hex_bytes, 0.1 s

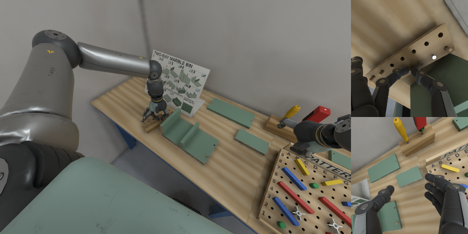R 418 405 246, 24 83 51, 57 30 -76, 67, tips 0 -43 144, 23 42 146, 0 42 147, -23 41 146. L -92 589 478, 0 100 -1, 100 0 2, 3, tips 0 12 145, 23 -97 133, 0 -9 146, -23 -97 134. Base. Camera 638, 0 77 64, 100 0 0

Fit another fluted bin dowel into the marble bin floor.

80080080080080080075E8008008008008008008008008008008008008007FC7D3800800800FFF80080080080081E81380080080080081F813800800800
